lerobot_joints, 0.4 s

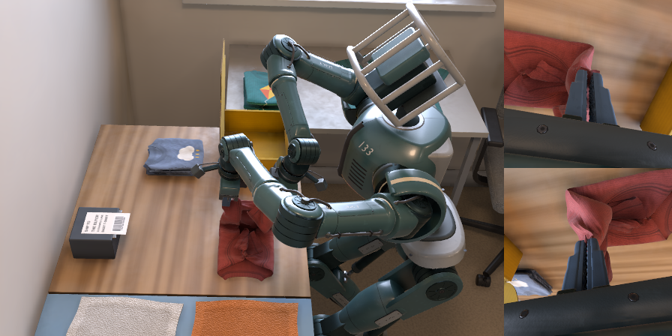R joints 119 -2 -101 109 -82 83 -73, 342 57 132, 33 -13 -94, 2 99 -13, 2. L joints 113 29 -106 102 -73 70 68, 457 55 135, 10 -17 -98, -2 -99 17, 5. Torso joints 258. Base. Camera 432 1168 1220, -3 -75 -66, -100 1 3
{"right_j1.pos": 118.8, "right_j2.pos": -2.1, "right_j3.pos": -101.3, "right_j4.pos": 108.7, "right_j5.pos": -82.0, "right_j6.pos": 83.0, "right_j7.pos": -73.0, "right_grip.pos": 2, "left_j1.pos": 112.9, "left_j2.pos": 28.6, "left_j3.pos": -106.5, "left_j4.pos": 101.7, "left_j5.pos": -73.0, "left_j6.pos": 70.2, "left_j7.pos": 68.4, "left_grip.pos": 5, "t1.pos": 258.4, "forward.pos": 0.0, "left.pos": 0.0, "turn_left.pos": 0.0}

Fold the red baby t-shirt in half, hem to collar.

{"right_j1.pos": 117.7, "right_j2.pos": -8.4, "right_j3.pos": -102.2, "right_j4.pos": 101.2, "right_j5.pos": -80.4, "right_j6.pos": 83.2, "right_j7.pos": -74.8, "right_grip.pos": 0, "left_j1.pos": 112.4, "left_j2.pos": 33.9, "left_j3.pos": -108.2, "left_j4.pos": 103.0, "left_j5.pos": -72.0, "left_j6.pos": 69.3, "left_j7.pos": 64.0, "left_grip.pos": 6, "t1.pos": 258.3, "forward.pos": -0.2, "left.pos": 0.0, "turn_left.pos": 0.0}
